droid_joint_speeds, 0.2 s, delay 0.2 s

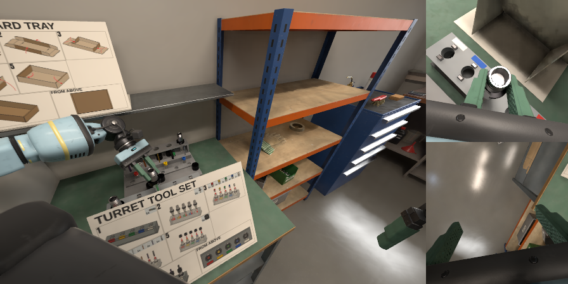R joints 91 62 -56 131 -76 111 -101, 320 -279 303, 0 1 -100, 17 99 1, 110. L joints 92 77 -90 94 -47 79 -93, 391 365 190, -13 -70 -71, -98 19 0, 29. Torso joints 503. Base. Camera 115 30 604, 76 28 -58, 34 -94 0

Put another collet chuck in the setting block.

[0.00, 0.01, 0.00, 0.01, 0.00, 0.00, 0.00, 0.00, -0.31, -0.13, -0.06, -0.16, -0.01, -0.24, -0.28, 0.99, 0.000, 0.000, 0.000, 0.00]
